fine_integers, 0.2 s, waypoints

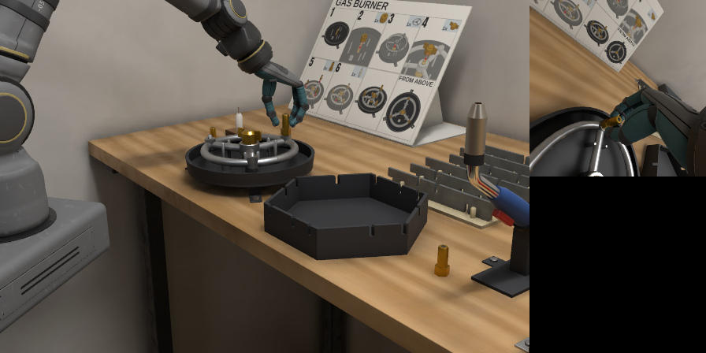R 499 -276 942, -1 1 -100, 52 -85 -1, 16, tips 12 25 104, 18 53 105, 3 54 106. Base. Camera -659 -649 1255, 89 32 -33, 33 -94 -2
49920,-27563,94185,-30130,-8472,72,1589,1239,2523,10397,1800,5346,10486,306,5399,10569,0,0,0

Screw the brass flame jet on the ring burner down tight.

49888,-27777,94168,-27050,-15905,21,1580,1251,2508,10398,1800,5346,10586,308,5391,10572,-11,8,1
